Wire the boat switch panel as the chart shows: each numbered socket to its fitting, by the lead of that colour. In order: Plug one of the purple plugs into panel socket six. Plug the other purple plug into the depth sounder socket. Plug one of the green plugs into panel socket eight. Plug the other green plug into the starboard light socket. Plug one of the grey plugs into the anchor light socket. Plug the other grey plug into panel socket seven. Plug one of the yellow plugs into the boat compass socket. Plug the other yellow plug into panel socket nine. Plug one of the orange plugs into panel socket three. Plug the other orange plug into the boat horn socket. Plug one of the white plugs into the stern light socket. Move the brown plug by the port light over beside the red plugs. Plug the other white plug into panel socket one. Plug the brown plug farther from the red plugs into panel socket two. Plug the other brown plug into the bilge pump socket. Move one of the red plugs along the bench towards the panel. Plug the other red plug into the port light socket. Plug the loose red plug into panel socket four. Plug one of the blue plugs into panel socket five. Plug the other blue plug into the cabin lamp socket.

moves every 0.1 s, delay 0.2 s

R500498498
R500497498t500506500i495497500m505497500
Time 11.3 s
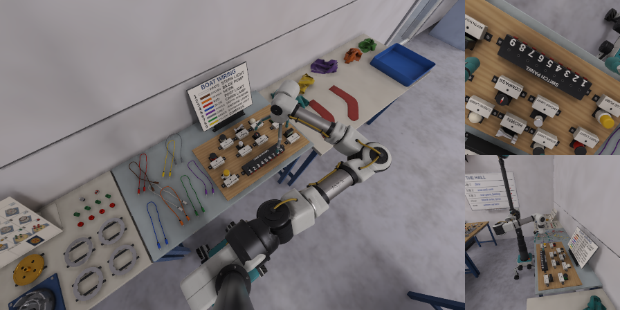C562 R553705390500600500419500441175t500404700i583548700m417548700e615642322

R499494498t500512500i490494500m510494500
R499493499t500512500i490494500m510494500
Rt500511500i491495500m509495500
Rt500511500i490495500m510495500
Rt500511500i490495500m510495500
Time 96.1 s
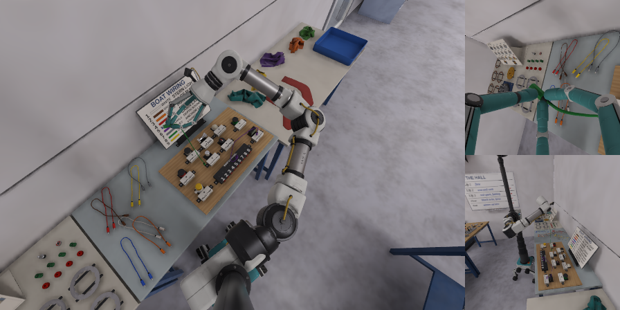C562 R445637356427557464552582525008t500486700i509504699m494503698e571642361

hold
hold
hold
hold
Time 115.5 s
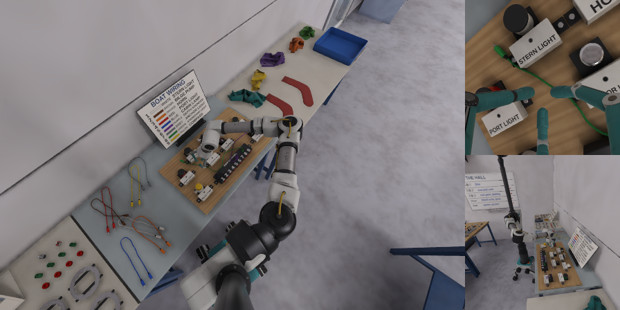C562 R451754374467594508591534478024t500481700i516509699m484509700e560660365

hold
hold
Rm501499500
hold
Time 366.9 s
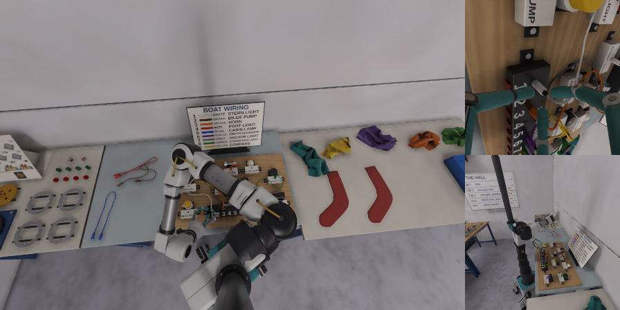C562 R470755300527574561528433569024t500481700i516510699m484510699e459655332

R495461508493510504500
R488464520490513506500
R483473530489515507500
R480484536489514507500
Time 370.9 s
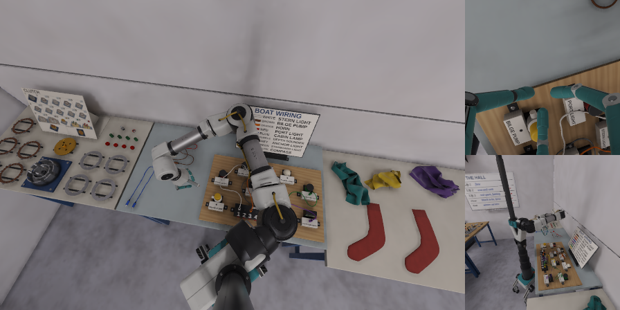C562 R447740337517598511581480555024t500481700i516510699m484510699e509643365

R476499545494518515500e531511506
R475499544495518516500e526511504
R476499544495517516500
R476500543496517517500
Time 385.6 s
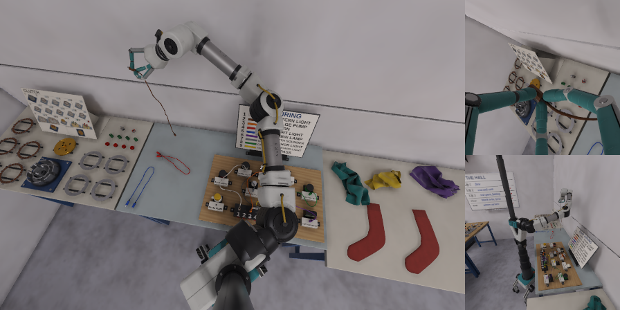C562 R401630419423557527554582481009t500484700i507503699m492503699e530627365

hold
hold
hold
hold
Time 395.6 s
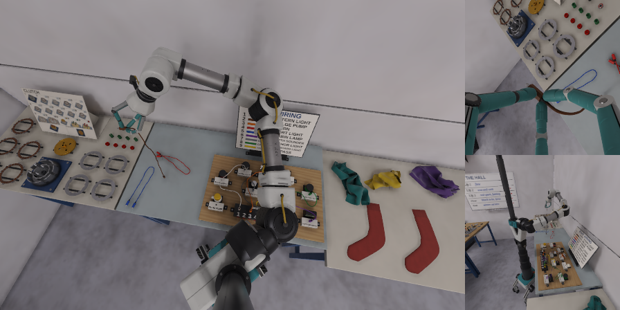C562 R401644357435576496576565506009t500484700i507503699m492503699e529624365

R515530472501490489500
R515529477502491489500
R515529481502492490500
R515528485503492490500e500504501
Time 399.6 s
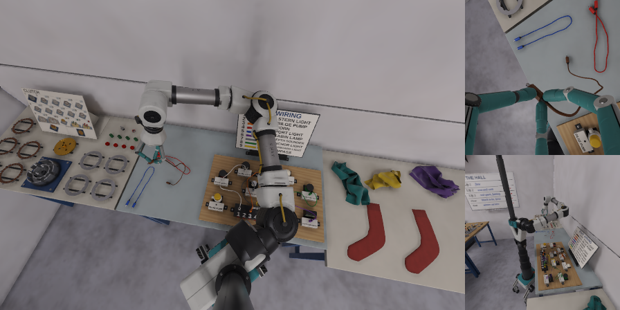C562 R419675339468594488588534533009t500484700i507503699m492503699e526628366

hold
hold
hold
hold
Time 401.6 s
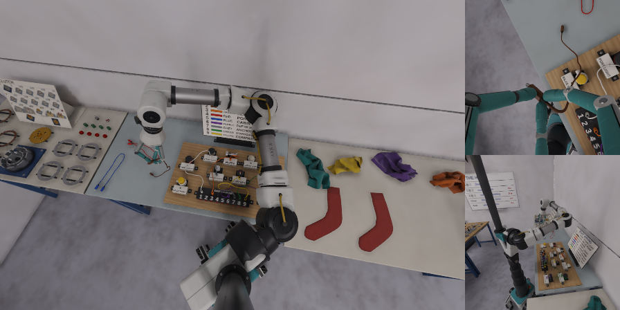C562 R417674339468594488588534533009t500484700i507503699m492503699e522628366

hold
hold
hold
hold
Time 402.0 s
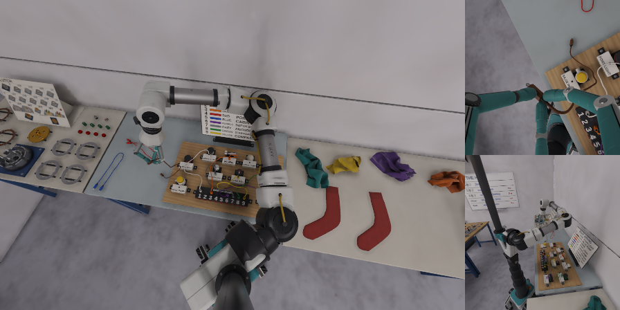C562 R418675338469594488588534533009t500484700i507503699m492503699e524628365

hold
hold
hold
hold
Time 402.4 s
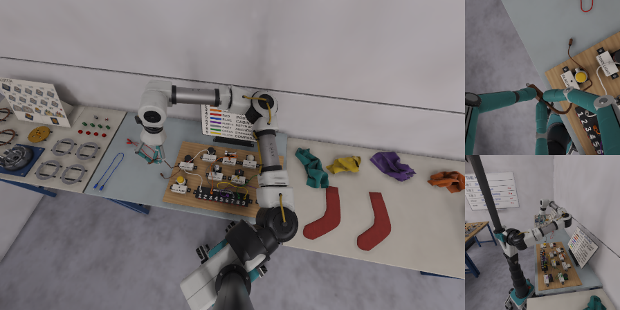C562 R419675339468594488588534533009t500484700i507503699m492503699e526628366

hold
hold
hold
hold
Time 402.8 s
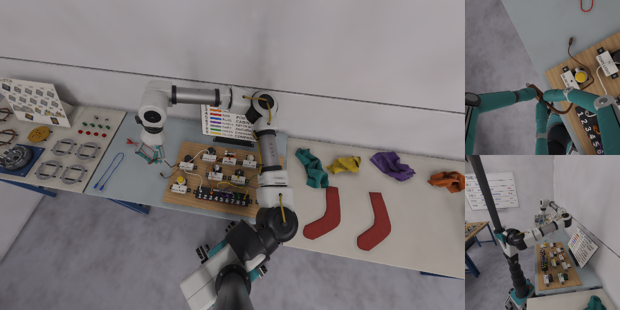C562 R419675339468594488588534533009t500484700i507503699m492503699e526628366

hold
hold
hold
hold
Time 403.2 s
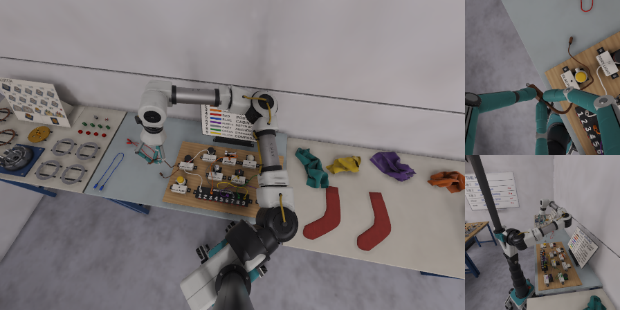C562 R419675339468594488588534533009t500484700i507503699m492503699e526628366

hold
hold
hold
hold
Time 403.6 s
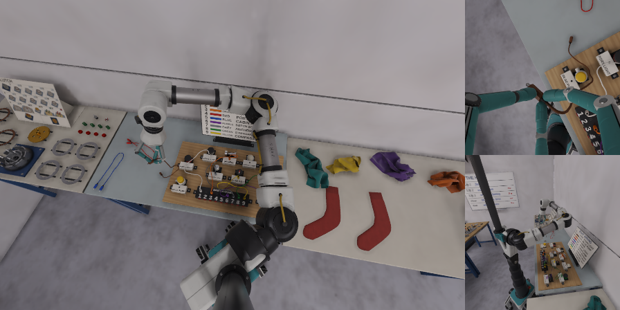C562 R419675339468594488588534533009t500484700i507503699m492503699e526628366

hold
R507510496502495495500
R513522494504490490500
R519533492507486486500
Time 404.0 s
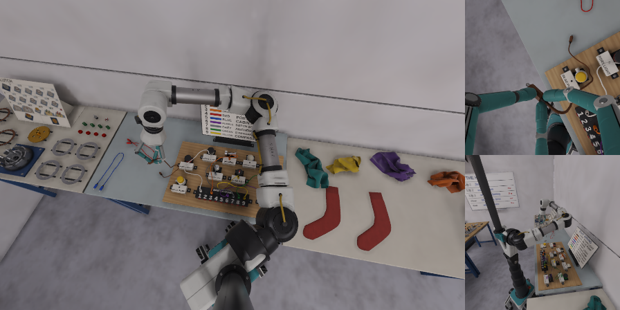C562 R419675339468594488588534533009t500484700i507503699m492503699e526628366

R520536492508485485500
R522537491509484485500
R522537491509484485500
R522537491510484485500
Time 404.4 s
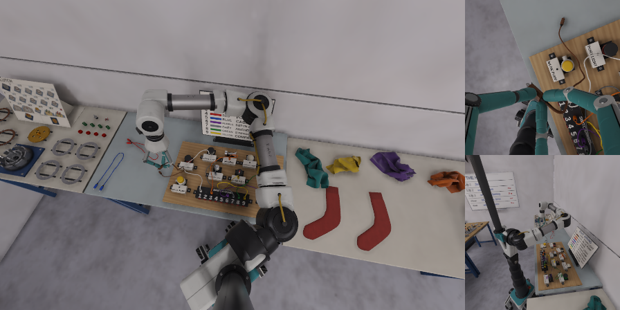C562 R425684337482598491586520547009t500484700i507503699m492503699e522629365

R522537490511484485500
R522537489512484486500
R522538489512484487500e484501497
R523538489512484488500
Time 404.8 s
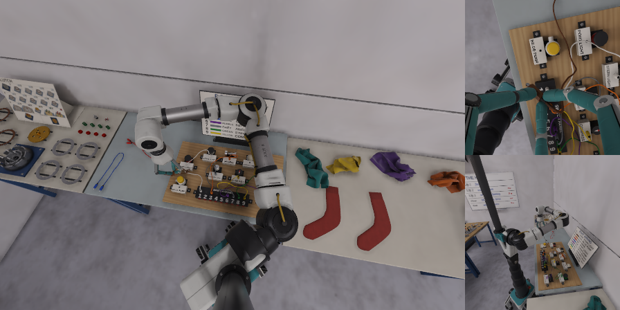C562 R435699335502600502576497565009t500484700i507503699m492503699e517630365

R523538490513484488500
R524538489514484489500
R523538489514484489500
R524539488514485490500
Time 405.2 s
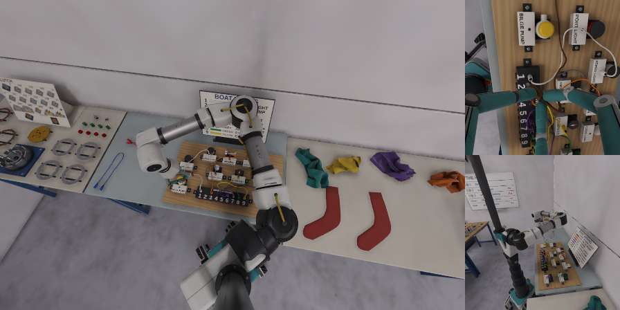C562 R444712333515597518560477576009t500484700i507503699m492503699e510631364

R524539489515485491500
R524540489516484492500
R523540489516484492500
R521542489516484493500
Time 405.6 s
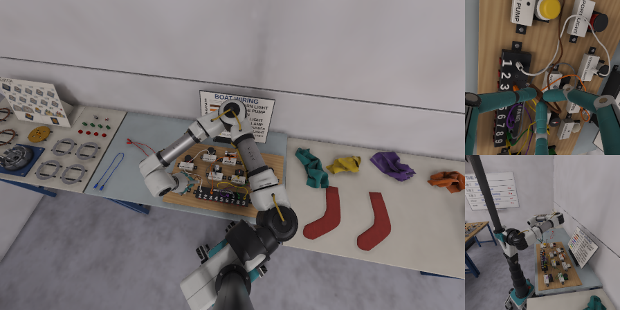C562 R453725332520590538542457580009t500484700i507503699m492503699e502633361

R519543490516484494500
R515544491516484495500e455525477
R512544493516485496500
R508539494513488497500
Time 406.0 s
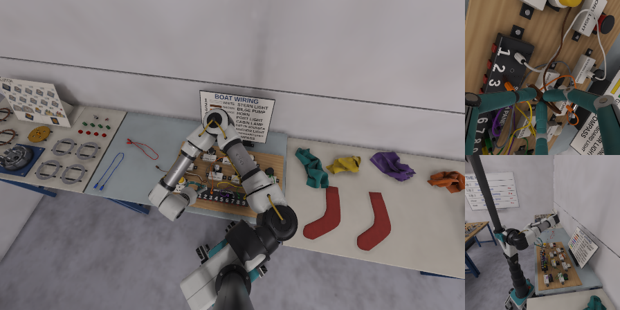C562 R459738330519581556525441577009t500484700i507503699m492503699e488639356

R504531496508492498500
R502519498504496499500
hold
hold
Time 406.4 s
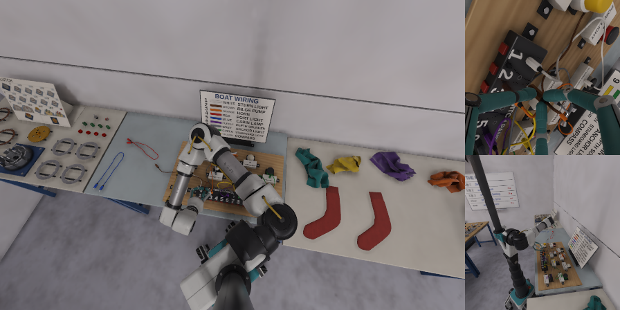C562 R462750330512570570511429569009t500484700i507503699m492503699e475648349

hold
hold
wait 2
R500499499
hold
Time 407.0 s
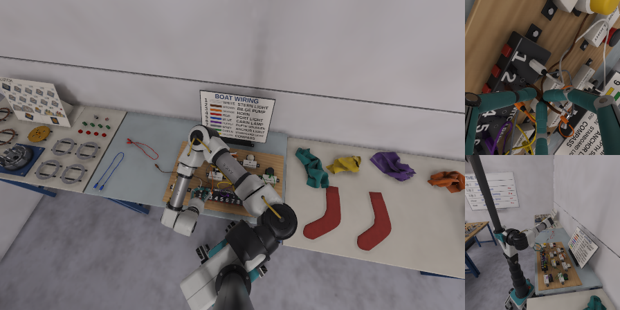C562 R462753330512570571510428569009t500484700i507503699m492503699e474650348

hold
R501503499501500500500
R502507498502500499500
R502509498
R501508498
R500506499501500500500
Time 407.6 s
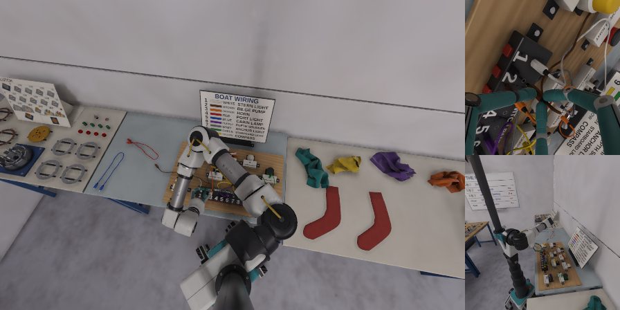C562 R463754330512569572510427568009t500484700i507503699m492503699e474651348

R500506499
R500506498
R500506497
hold
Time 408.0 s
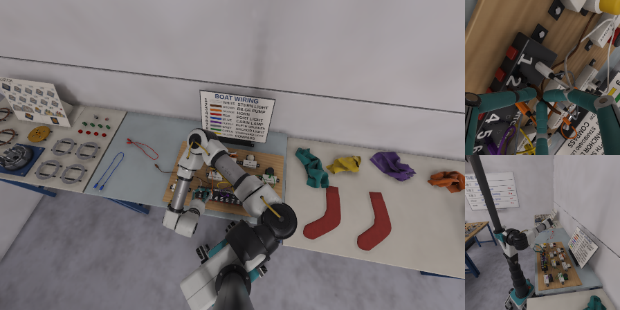C562 R463757330512568572510427567009t500484700i507504699m492504699e472654347

hold
hold
hold
R499503497
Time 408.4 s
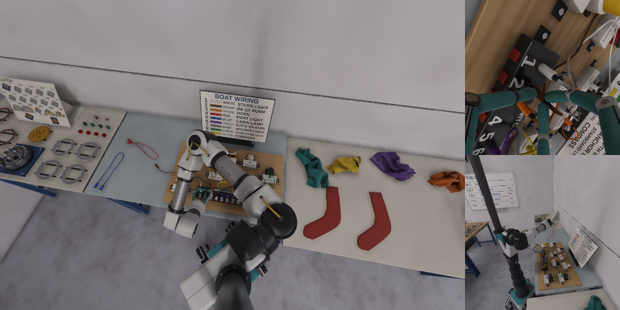C562 R463758330512568573510426567011t500484700i507506699m492506699e472655346

R498506496
R498509495
R498511496
R499513496m506494498
R500514496i495491498m506491498
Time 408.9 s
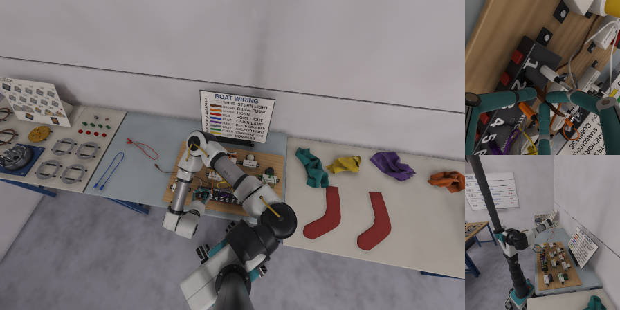C562 R463759330512567573510426567013t500484700i507508699m492509699e471656346

R500511497
Ri494491498m506491498
hold
R500507500
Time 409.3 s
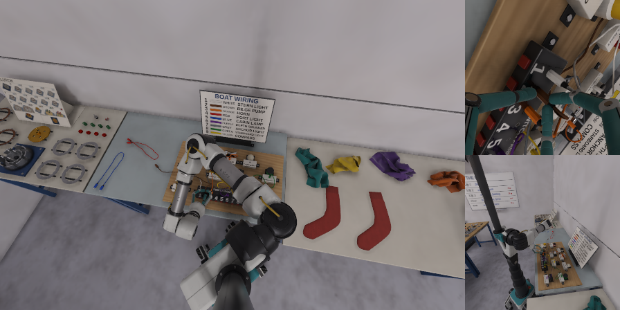C562 R462761329512567573510426566017t500484700i507512699m491513700e470659345

hold
hold
R502499504i497494499m503494499
R503492507i500499500m500499500
R503491507t500499500i501501500m499501500
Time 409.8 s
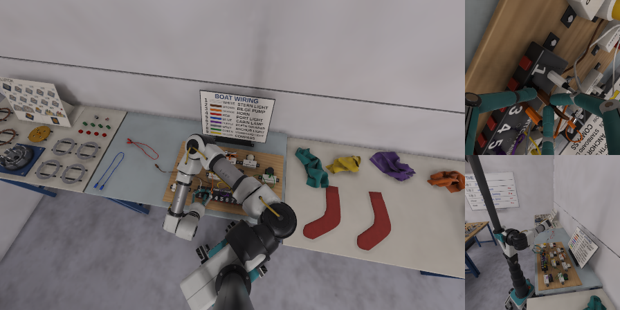C562 R462761329512567574510425566019t500485700i507514699m491515700e470659345

Rt500498500i501503500m498503500
R502497500t500497500i502503500m497503500
Ri505500500m495500500
Ri506497500m496497500
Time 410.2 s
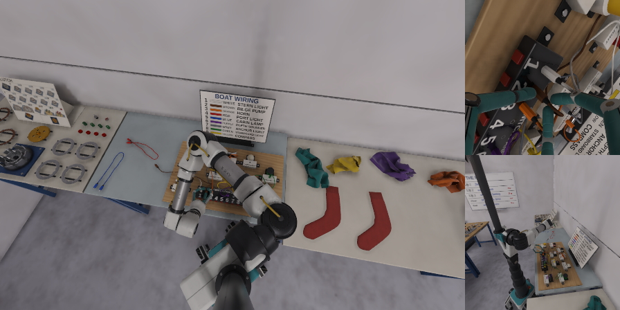C562 R463759330512568572510427567021t500484700i508514699m490515700e472656346

R499498498i505496500m497495500
R499496495i503496500m498496500
R498492491m499497500
R498489487
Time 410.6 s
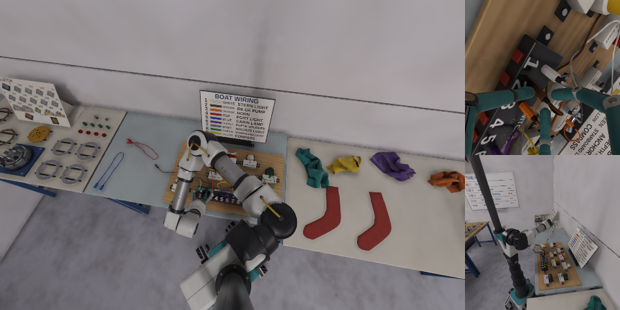C562 R463759330512568572510427567025t500481700i514511699m485512700e472656346

R497487486e492492493
R498490489e492490493
hold
hold
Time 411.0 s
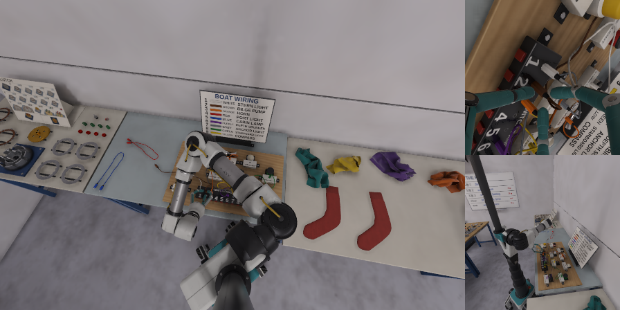C562 R463756326512568572510427567024t500481700i515510699m484510700e470655344

R500499498
hold
hold
R500488499499501500500
R499477499498502500500
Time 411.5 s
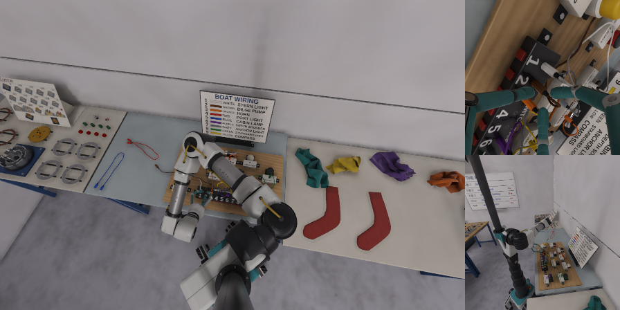C562 R463756326512568572510427567024t500481700i515510699m484510700e469654343

R494467501494506501500e511457507
R488464503490511503500e521453513
R480467505487515504500
R473473506485516505500
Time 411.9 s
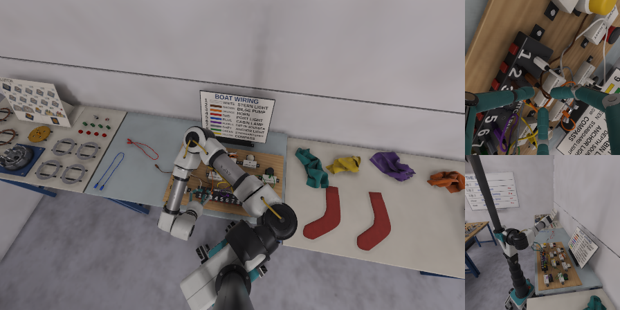C562 R462750325514570570511428569024t500481700i515510699m484510700e471648345

R468481508485516505500
R464487509485516506500
R462491509486516507500
R462494509486516508500
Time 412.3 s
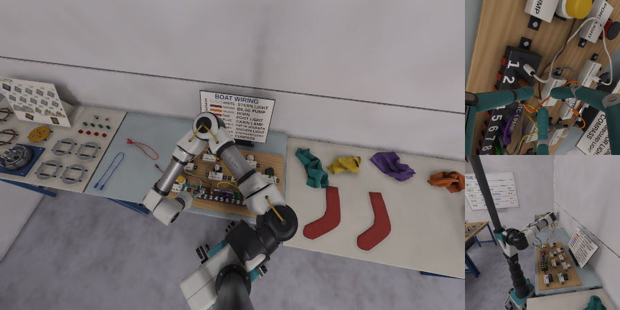C562 R453741327522582553530443577024t500481700i515510699m484510700e480637351

R463497509486516509500
R464498509487516509500
R464498509487516510500
R464498508488516510500e514522510
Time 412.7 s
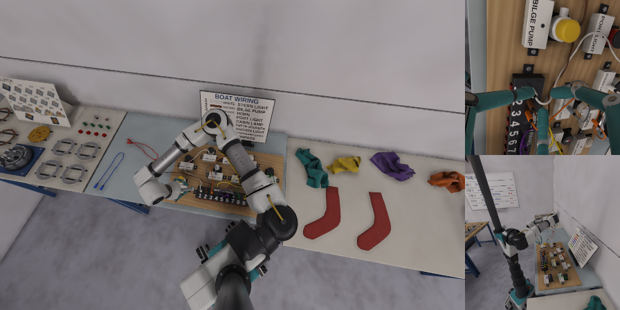C562 R441740329522592533549460577024t500481700i515510699m484510700e487639356

R464498508488516511500e513522509
R464499508489516512500
R465499509490516513500
R465499508490516513500
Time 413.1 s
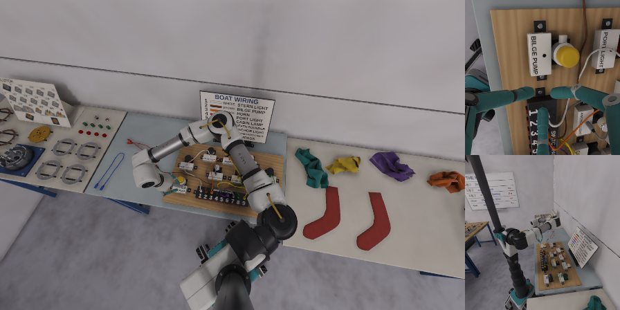C562 R430740331517597518565475572024t500481700i515510699m484510700e492645359

R466499508491516513500
R468499507492515512500
R477499504495511509500
hold
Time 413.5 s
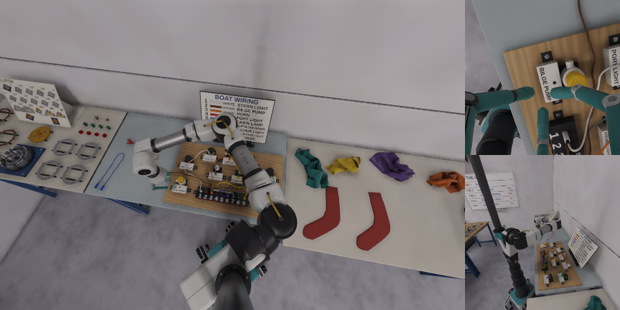C562 R415741333504600502581496558024t500481700i515510699m484510700e495651360

R496498499
R500499498500500501500
R500499499
hold
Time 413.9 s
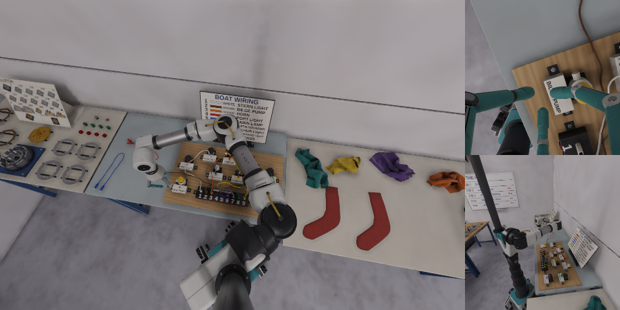C562 R410741334498600499586503552024t500481700i515510699m484510700e496653361

hold
B500502498
R500499498 B500508491
B501518481
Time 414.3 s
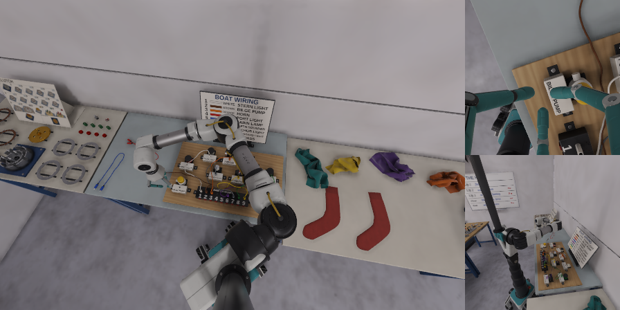C562 R410741334497600499585503552024t500481700i515510699m484510700e496653361

B502528470
B504538461
B504547452
B505554444
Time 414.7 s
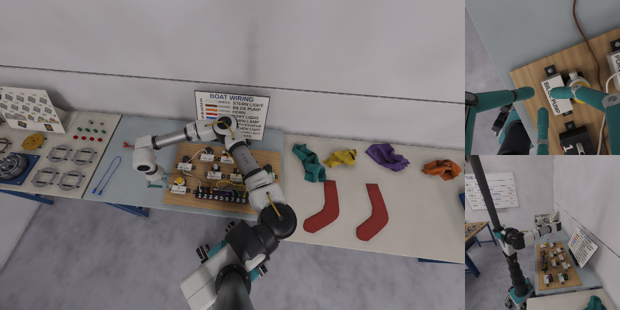C562 R408741332497600498585504552024t500481700i515510699m484510700e492653359

B506559437
B508564431
B508568427
B509571424
